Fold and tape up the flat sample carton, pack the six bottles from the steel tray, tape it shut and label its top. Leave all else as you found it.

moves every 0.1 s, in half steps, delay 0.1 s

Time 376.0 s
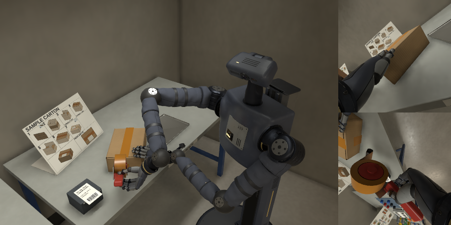C533 R442722466402513513513599495013t521534623i515565626m504560625r489553619l472558608e475660528 L466764533460589522578546458030t555396574i527356596m504346601r483352595l460377585e552740447

R469484524508512500500e514462490
R480488518506510500500i499474490e511474493
R490492509e505490495
Ri502474490e502496500
Ri505471488 Li500501501
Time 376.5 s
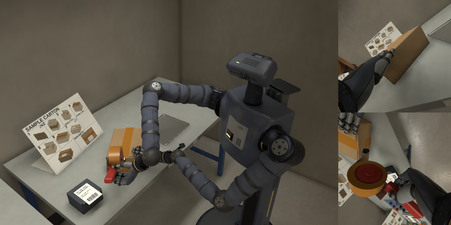C533 R435719472403512523512599499014t519533624i515564626m504560625r488554620l472558608e478652526 L466764533460589522578546458029t555396574i527356596m504347602r483352595l460377585e552740447

hold
hold
Ri503472488 Li500501502
hold
R502498501 Lm500502502
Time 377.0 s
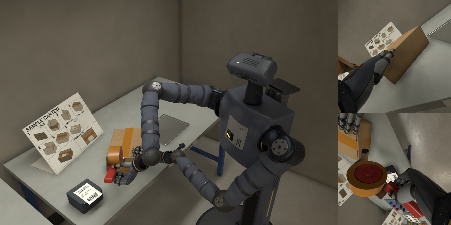C533 R435719472403512523513599499014t519533624i517564626m504560625r488555620l472558608e478652526 L466764533460589522578546458029t555396574i527356596m504347602r483352595l460377585e552740447

Li500500501
R502498501i504471488
Lm500502503
hold
Rt490534483i498476491m500490496r500495498 Li500501501
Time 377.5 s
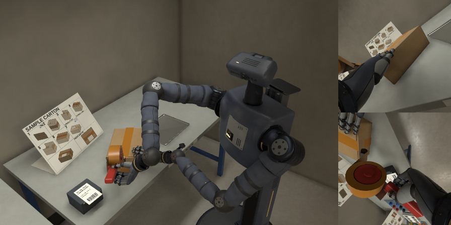C533 R436719472403512523512599499015t518531624i522563626m504560625r488556620l472558608e478652527 L466764533460589523578546458029t555396574i527356597m504347602r483352595l460377585e552740447

R502508500508500500500i496481493 Li501500500m500501502
R501526498518502499500e497536480 L500506500i501501500m500501501e493492496
R501538496524502498500i498478491r501494497e496556474 L500508500i501500499m500502502e488490493
R499542496524502498500i500476490e497560474 L500508500i501500499m500503503e488488493
R500542498525502500500e499558473 L500510500m500501501e490490492
